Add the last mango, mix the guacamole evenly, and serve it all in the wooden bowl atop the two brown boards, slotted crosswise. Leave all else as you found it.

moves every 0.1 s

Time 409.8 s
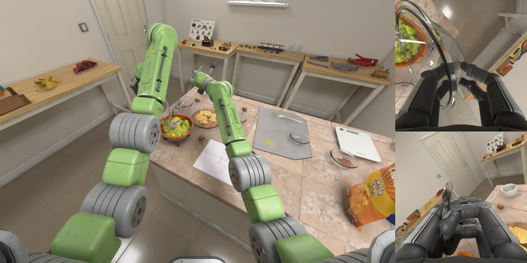C545 R492581433456514589579552531000t520526616i518488578m482486580r482519615e534595304 L436582393446583515417450476000t519504645i518490646m482489647r482503645e460565314 E500545

hold
hold
hold
hold
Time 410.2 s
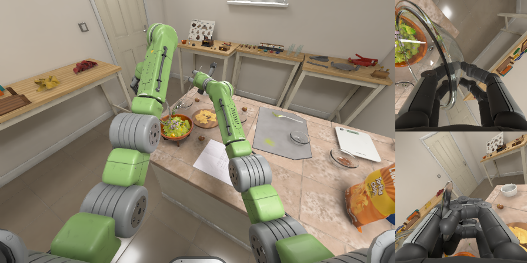C545 R492581433456514589579552531000t520526616i518488578m482486580r482519615e534595304 L436582393446583515417450476000t519504645i518490646m482489647r482503645e460565314 E500545

hold
hold
hold
hold
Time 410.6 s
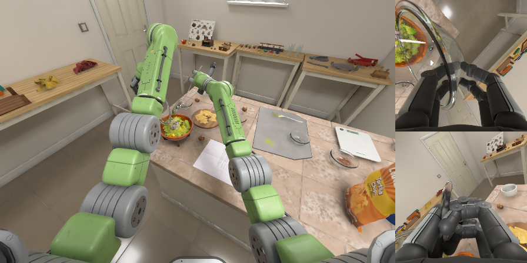C545 R492581433456514589579552531000t520526616i518488578m482486580r482519615e534595304 L436582393446583515417450476000t519504645i518490646m482489647r482503645e460565314 E500545

hold
Lm500543466r500465473
Ri500497504m500497505
hold
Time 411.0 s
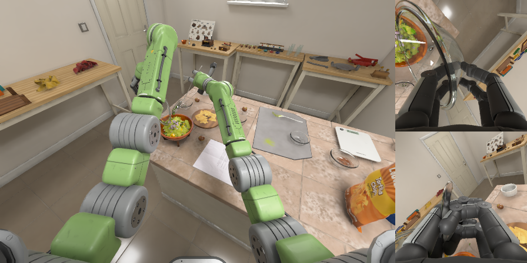C545 R492581433456514589579552531000t521526616i518488578m482486580r482519615e534595304 L436582393446583515417450476000t519504645i518490646m482489647r482504645e460565314 E500545

hold
hold
Ri500496503m500497504
hold
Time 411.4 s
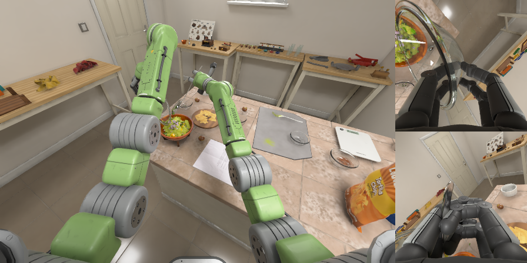C545 R492581433456514589579552531000t520526616i518489578m482486580r482519615e534595304 L436582393446583515417450476000t519504645i518490646m482489647r482504645e460565314 E500545

hold
hold
hold
Ri500497504
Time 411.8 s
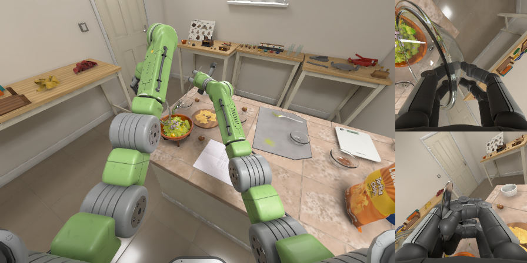C545 R492581433456514589579552531000t521526616i518488578m482486580r482519615e534595304 L436582393446583515417450476000t519504645i518490646m482489647r482504645e460565314 E500545

hold
Ri500496503
Ri500496502
hold
